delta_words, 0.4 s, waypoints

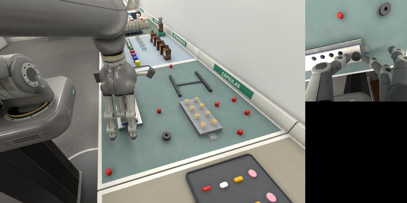R -108 343 358, 0 100 0, 0 0 -100, 28, tips 0 -27 175, 30 95 176, 0 25 177, -30 94 176. Base. Camera 407, -4 65 76, 100 6 0

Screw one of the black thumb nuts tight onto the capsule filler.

R right 1 ccw 35 open 4t500498501i500522487m500502500r500526484 B500500500
